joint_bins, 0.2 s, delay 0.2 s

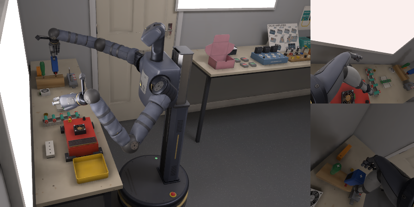R joints 96 48 -76 52 43 -103 78, 627 -562 230, -1 0 -100, 9 -100 0, 69, tips 15 6 125, 21 89 126, 4 90 125, -12 90 122, -27 90 109. L joints 45 29 -6 109 66 -86 64, 570 150 278, 2 -87 -50, -99 -8 10, 96, tips 15 12 123, 24 -105 124, 6 -106 125, -10 -40 66, -21 -39 59. Torso joints 613. Camera 581 1498 1041, -29 -81 -51, -95 30 7

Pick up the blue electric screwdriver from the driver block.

118 130 129 132 128 134 134 138 128 124 128 128 130 128 128 128 128 128 128 128 128 128 128 128 128 128 128 128 128 128 255 128 128 128 128 128 128 128 128 128 128 128 128 128 128 128 128
